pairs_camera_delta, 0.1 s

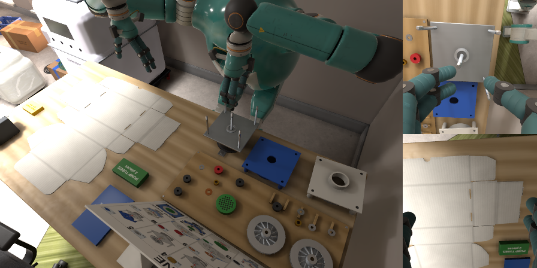R -225 -248 814, 7 64 76, 83 39 -40, 126, tips 0 -75 146, 12 74 147, -12 74 147. L 100 -112 705, 6 63 77, 55 -67 50, 32, tips 0 25 145, 12 -24 147, -12 -24 147. Base. Camera 1406, -7 -64 -77

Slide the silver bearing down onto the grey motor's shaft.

R: position x=+0 y=-1 z=+0 rotation rx=-0.1 ry=+0.0 rz=+0.0 | L: position x=+0 y=-1 z=+0 rotation rx=-0.1 ry=+0.0 rz=+0.0 grip=+1 thumb thumb_x=+0 thumb_y=+0 thumb_z=+0 index index_x=+0 index_y=+0 index_z=+0 middle middle_x=+0 middle_y=+0 middle_z=+0 | base forward=-16 left=-8 turn_left=+0.0
